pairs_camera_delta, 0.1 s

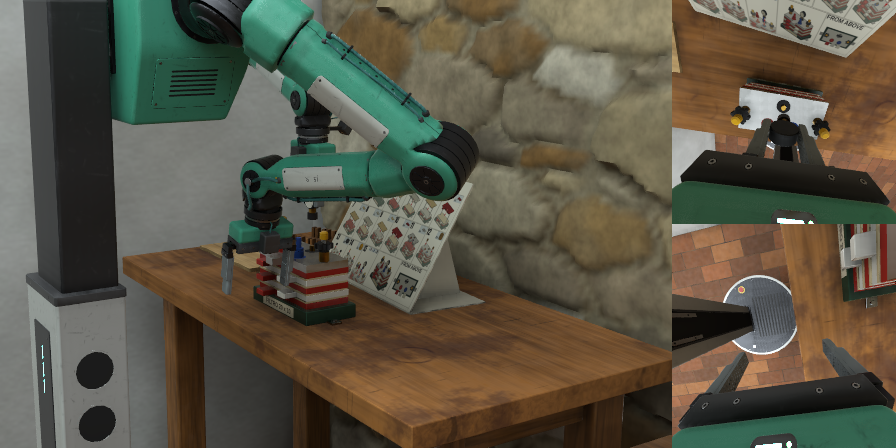R -148 109 1897, -11 93 36, 85 -10 52, 110. L -48 -52 2134, 0 98 21, 53 18 -83, 38. Base. Camera 1457, 0 -98 -21

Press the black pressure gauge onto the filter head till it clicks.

R: position x=-1 y=+0 z=+0 rotation rx=-0.1 ry=+0.0 rz=+0.0 grip=+1 | L: position x=+0 y=+12 z=+2 rotation rx=-0.1 ry=+0.0 rz=+0.0 grip=-10 | base forward=+0 left=+0 turn_left=+0.0
